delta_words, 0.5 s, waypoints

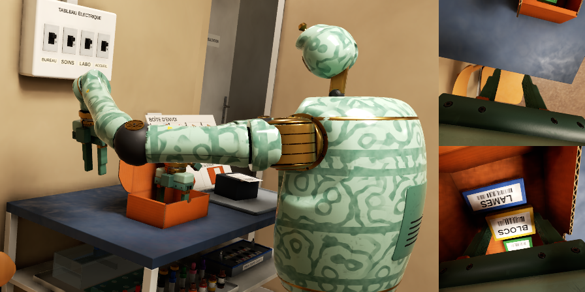R -97 416 1491, 0 100 0, 85 0 -53, 74. L -290 275 1305, 9 99 14, 83 1 -56, 40. Base. Camera 1317, 2 14 99, 99 -12 0

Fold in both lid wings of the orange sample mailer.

R right 0 tipaway 0 open 15 L right 0 B500500500
